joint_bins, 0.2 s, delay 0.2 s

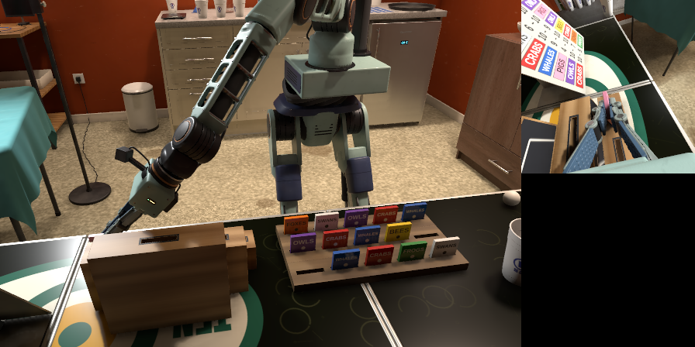R joints 33 73 -17 63 128 -27 101, 488 -617 106, -2 -71 -70, -100 2 0, 8. Torso joints 373. Base. Camera 1135 -416 596, -85 15 -50, 18 98 -2

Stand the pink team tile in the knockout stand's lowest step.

128 130 128 126 128 128 129 0 128 128 128 128
